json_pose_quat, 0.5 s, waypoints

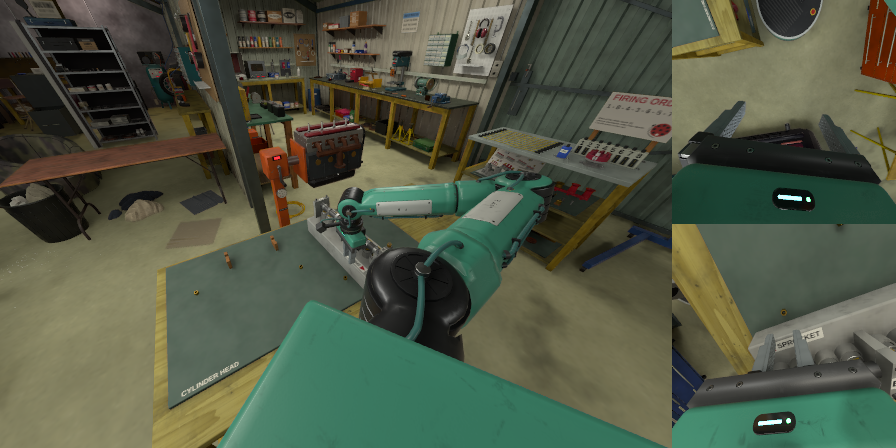R 261 -567 126, 0 0 -100, 76 -65 0, 27. L 378 297 574, -1 0 -100, -57 82 1, 110. Base. Head -66 38. Camera 88 -79 671, 32 -71 -62, -91 -41 0
{"right": {"position": [0.261, -0.567, 0.126], "rotation": [0.001, -0.909, -0.416, -0.002], "gripper": 0.027}, "left": {"position": [0.378, 0.297, 0.574], "rotation": [0.003, 0.296, -0.955, -0.002], "gripper": 0.110}, "base": [0.000, 0.000, 0.000], "head": [-1.144, 0.668]}

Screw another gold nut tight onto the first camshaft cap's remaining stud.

{"right": {"position": [0.271, -0.561, 0.057], "rotation": [0.000, -0.809, -0.587, -0.001]}, "head": [-1.142, 0.668]}
